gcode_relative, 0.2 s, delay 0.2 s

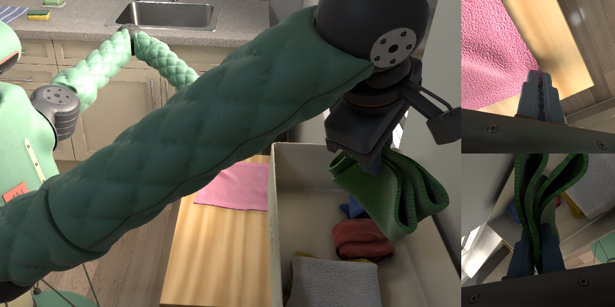R 933 -266 623, 18 40 -90, -37 -82 -44, 10. L 450 493 33, 0 0 -100, -88 48 0, 3. Camera 898 -750 933, -23 79 -56, 96 30 3

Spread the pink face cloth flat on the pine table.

T1 G91 G1 X-0.3 Y0.4 Z0.3 A0.0 B0.0 C0.0 S5.5
T2 G91 G1 X-1.0 Y0.3 Z-0.1 A0.0 B0.0 C0.0 S5.6
